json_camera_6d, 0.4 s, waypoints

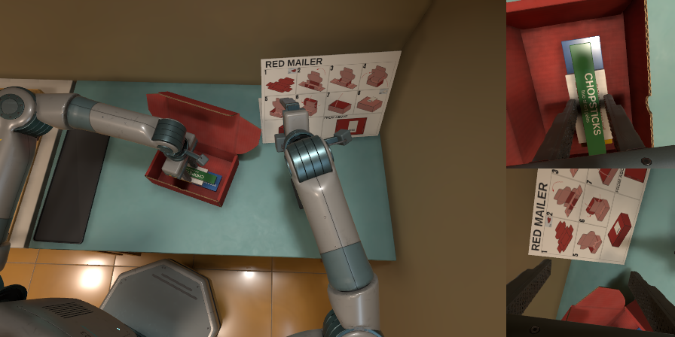R 87 -111 751, -4 -37 93, 11 92 37, 115. L -207 10 963, 0 35 94, -33 88 -33, 40. Base. Camera 1759, 0 -35 -94
{"right": {"position": [0.087, -0.111, 0.751], "rotation": [0.993, -0.121, -0.005, 0.115, 0.922, 0.371], "gripper": 0.115}, "left": {"position": [-0.207, 0.010, 0.963], "rotation": [0.944, 0.310, -0.117, -0.331, 0.884, -0.329], "gripper": 0.040}, "base": [0.000, 0.000, 0.000]}

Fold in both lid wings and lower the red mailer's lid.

{"right": {"position": [0.087, -0.111, 0.752], "rotation": [0.993, -0.121, -0.006, 0.115, 0.922, 0.370], "gripper": 0.115}, "left": {"position": [-0.208, 0.008, 0.964], "rotation": [0.944, 0.310, -0.118, -0.331, 0.884, -0.329], "gripper": 0.040}, "base": [0.000, 0.000, 0.000]}
